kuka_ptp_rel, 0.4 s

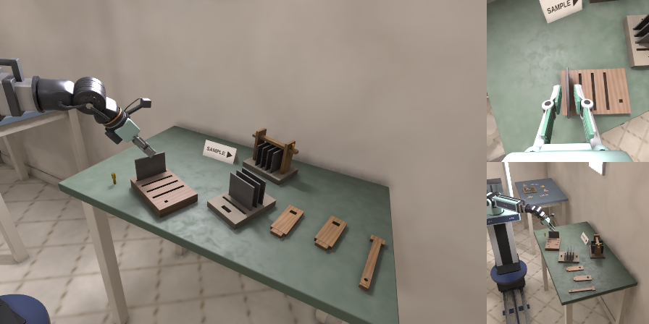R joints -47 87 14 14 14 -55 -26, 431 479 968, 22 53 -82, 93 -38 0, 22. Torso joints 688. Base. Camera 970 -73 1370, -32 81 -50, 91 41 9

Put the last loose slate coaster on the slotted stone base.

PTP_REL {A1 -0.11, A2 -1.48, A3 1.4, A4 1.4, A5 0.20, A6 1.47, A7 -0.33}
